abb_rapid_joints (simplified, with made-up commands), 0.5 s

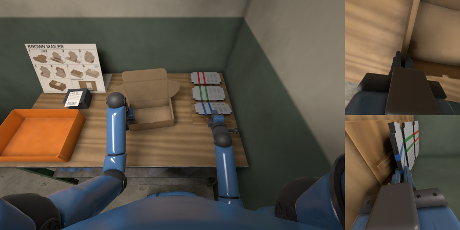R joints 4 -13 114 -5 -35 -86, 553 -262 888, 91 -12 -40, 40 -2 91, 12. L joints -1 14 105 -1 -113 5, 523 213 871, 10 1 -99, 9 -100 0, 13. Torso joints 651. Base. Head -3 56. Camera 101 -4 1565, 56 -3 -83, -5 -100 0
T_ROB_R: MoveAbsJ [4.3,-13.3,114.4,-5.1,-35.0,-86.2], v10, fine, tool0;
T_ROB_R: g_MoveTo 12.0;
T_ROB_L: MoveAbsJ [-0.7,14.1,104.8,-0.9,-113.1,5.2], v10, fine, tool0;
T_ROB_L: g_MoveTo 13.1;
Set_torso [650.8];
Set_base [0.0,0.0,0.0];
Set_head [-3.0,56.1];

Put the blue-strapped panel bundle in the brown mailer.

T_ROB_R: MoveAbsJ [4.5,-13.2,117.2,-4.1,-37.8,-87.4], v40, fine, tool0;
T_ROB_R: g_MoveTo 0.0;
T_ROB_L: MoveAbsJ [-0.7,14.1,104.8,-1.0,-113.1,5.2], v10, fine, tool0;
T_ROB_L: g_MoveTo 0.0;
Set_base [0.1,0.0,0.0];
